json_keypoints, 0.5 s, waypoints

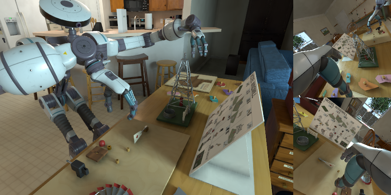R 674 -152 157, 1 0 -100, 99 17 1, 79, tips 21 8 153, 34 108 155, 9 108 155. L 686 528 256, 20 -21 -96, -68 67 -29, 119, tips 21 14 152, 30 -130 154, 6 -130 154. Camera 1108 -537 491, -56 71 -44, 79 61 -2
{"right": {"points": [673.2, -152.6, 277.3, 624.8, -160.8, 157.1, 722.8, -143.9, 157.6], "thumb": [20.8, 8.2, 153.4], "index": [33.6, 107.7, 155.2], "middle": [9.4, 108.3, 154.7]}, "left": {"points": [661.1, 552.4, 371.1, 638.1, 574.2, 236.1, 733.0, 480.9, 276.5], "thumb": [21.5, 13.6, 151.9], "index": [29.9, -129.6, 153.6], "middle": [5.8, -130.1, 154.5]}}

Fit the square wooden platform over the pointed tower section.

{"right": {"points": [659.8, -272.0, 190.8, 609.4, -279.9, 71.2, 708.1, -264.4, 70.4], "thumb": [20.9, 7.9, 153.3], "index": [33.6, 107.9, 155.2], "middle": [9.3, 108.5, 154.7]}, "left": {"points": [661.1, 552.4, 371.2, 638.0, 574.4, 236.3, 732.9, 481.1, 276.4]}}
